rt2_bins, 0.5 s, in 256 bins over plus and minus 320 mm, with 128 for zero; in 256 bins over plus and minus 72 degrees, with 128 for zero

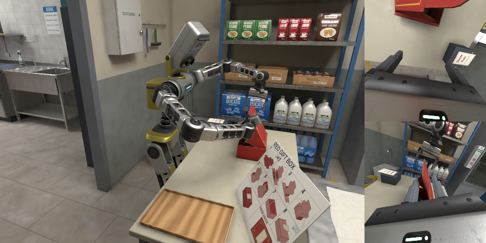R 477 -5 255, -1 100 0, 87 1 49, 33. L 476 293 223, -14 0 -99, -99 0 14, 109. Base. Camera 543 -1261 700, -32 87 -36, 94 35 0

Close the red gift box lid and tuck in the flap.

0 128 128 128 128 128 128 255 128 128 128 128 128 128 1 128 128 128
